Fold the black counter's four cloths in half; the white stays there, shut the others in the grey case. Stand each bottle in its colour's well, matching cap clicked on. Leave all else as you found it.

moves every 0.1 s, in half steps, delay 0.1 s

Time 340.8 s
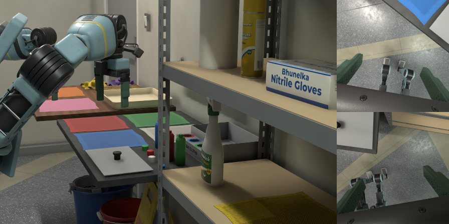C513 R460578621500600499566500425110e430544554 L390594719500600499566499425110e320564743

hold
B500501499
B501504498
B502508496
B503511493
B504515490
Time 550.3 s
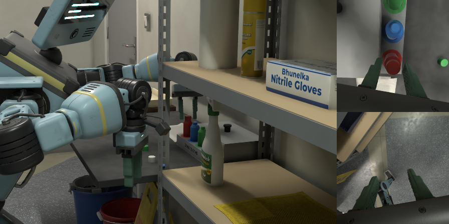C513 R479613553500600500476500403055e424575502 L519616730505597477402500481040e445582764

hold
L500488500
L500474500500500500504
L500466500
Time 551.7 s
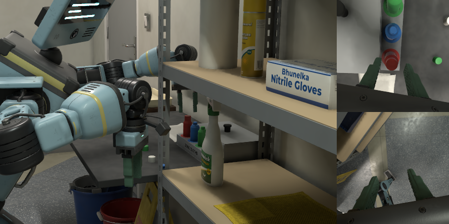C513 R479613553500600500476500403055e424575502 L516609729505597477402500481044e442579766

L449504484
L448508483
L446510484
L443518484
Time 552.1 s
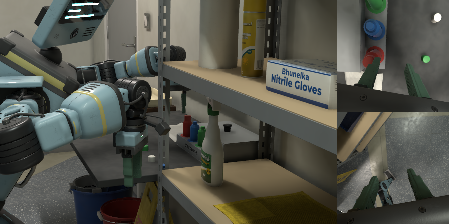C513 R479613553500600500476500403055e424575502 L505610726505597477402500481047e435582772

L441528483
L438540480
L439548482
L445552482
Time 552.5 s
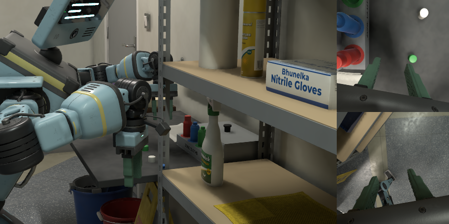C513 R479613553500600500476500403055e424575502 L492617722505597477402500481047e427586778

L452552485
L462548487
L471544492
L477544493
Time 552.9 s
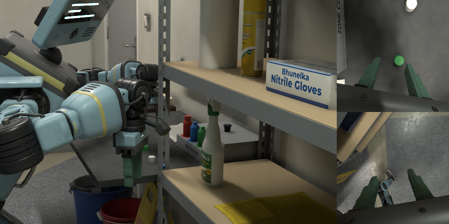C513 R479613553500600500476500403055e424575502 L482628719505597476402500481047e421590781

L482540497
L490524497
L497508500
hold
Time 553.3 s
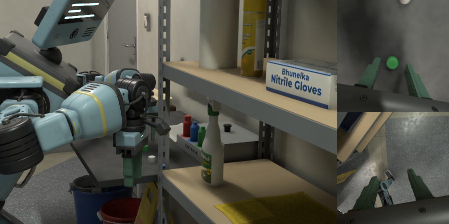C513 R479613553500600500476500403055e424575502 L479635718504597476402500481047e418592781

hold
L500512500502500499500
L500524500502500499497e498500501
L500526500
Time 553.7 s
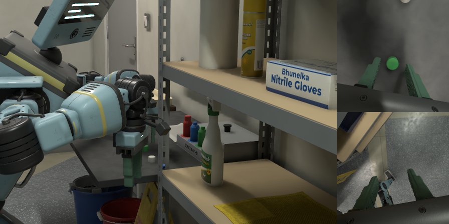C513 R479613553500600500476500403055e424575502 L479637718505597477402500482047e418593782

L501520502
L500516500
L500512500500500500496
L500508500
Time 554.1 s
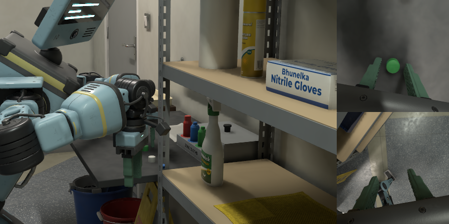C513 R479613553500600500476500403055e424575502 L479641718505597477402500481040e418594782

L500506500
hold
hold
L500500500500500500460
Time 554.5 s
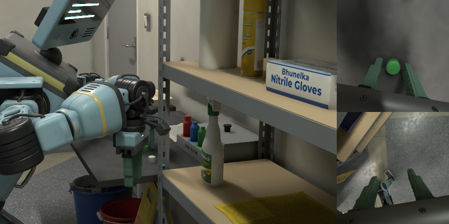C513 R479613553500600500476500403055e424575502 L479642718505597477402500481040e418594782

hold
hold
hold
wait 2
L503480500
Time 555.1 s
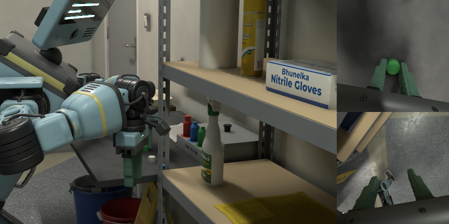C513 R479613553500600500476500403055e424575502 L479642718505597477402500481024e418594782

L509460498
L513450494
L519452492
L524454491
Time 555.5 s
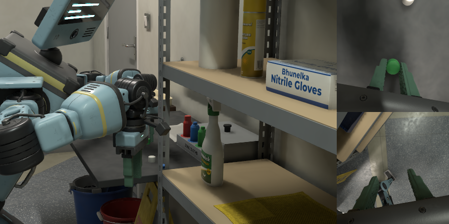C513 R479613553500600500476500403055e424575502 L482632718505597477402500482024e421591780

L528456490
L533454487
L540452483
L551450480
